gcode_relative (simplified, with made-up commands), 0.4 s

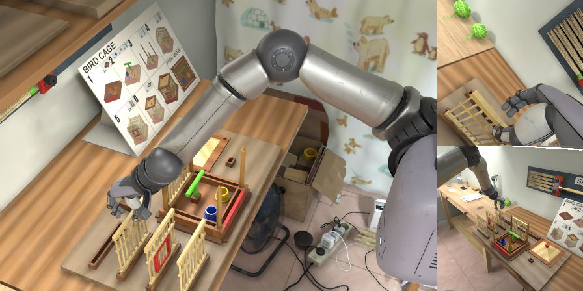R 618 -79 172, 0 -1 -100, 98 -20 0, 24, tips 13 21 105, 20 58 106, 5 58 105, -8 33 55. Base. Camera 278 583 1019, 15 -73 -67, -98 -21 0

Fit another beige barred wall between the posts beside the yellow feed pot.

G91 G1 X-0.4 Y-0.2 Z-3.0 A0.0 B0.0 C0.0 S24.8
